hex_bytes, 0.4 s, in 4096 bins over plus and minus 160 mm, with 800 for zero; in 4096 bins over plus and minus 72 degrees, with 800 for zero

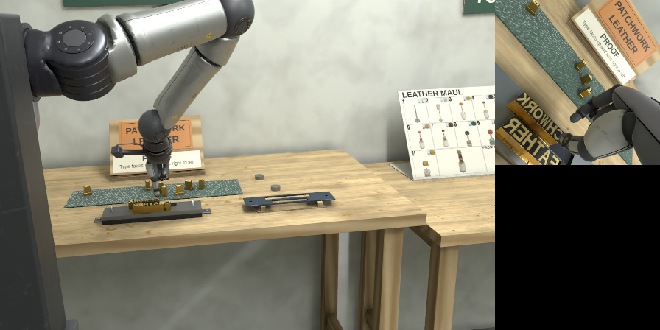R -230 380 1114, -1 100 -1, -13 1 99, 7, tips 12 28 104, 13 59 106, 6 38 53, -8 36 47. Base. Camera 435, -1 28 96, 100 3 0

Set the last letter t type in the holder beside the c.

78BBDE7E37F77F186CE5D80080080080D805800800800800800800800800800800
